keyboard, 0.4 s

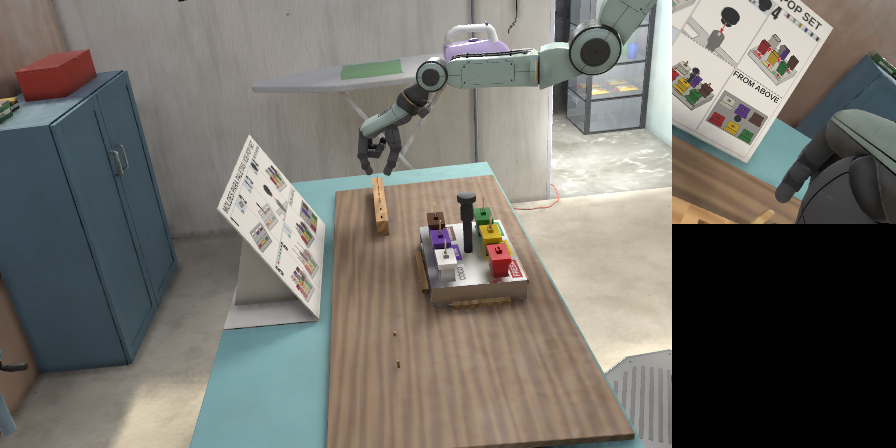R 33 584 1480, -10 100 2, -98 -10 19, 11, tips 19 34 148, 21 78 150, 8 52 89, -13 48 80. Base. Camera 724, -5 44 90, 99 12 0

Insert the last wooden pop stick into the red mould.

> a3 f21 s1 x11 thumb 0 6 0 index 1 -8 0
